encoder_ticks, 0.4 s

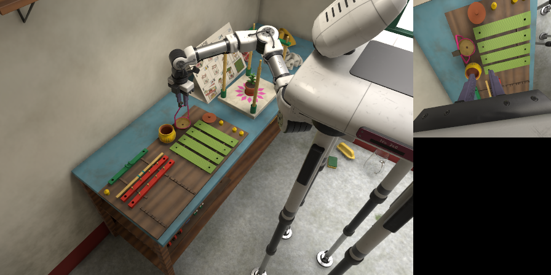R joints 48 105 -94 103 -76 83 145, 738 31 257, -1 0 -100, -100 3 1, 29. Torso joints 686. Base. Camera 53 775 1189, 38 -52 -76, -81 -59 -1
2597,3241,979,3222,1183,2994,3703,29,686,0,0,2048

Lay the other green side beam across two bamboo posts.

2410,3176,915,3100,1126,2957,3758,29,685,0,0,2048
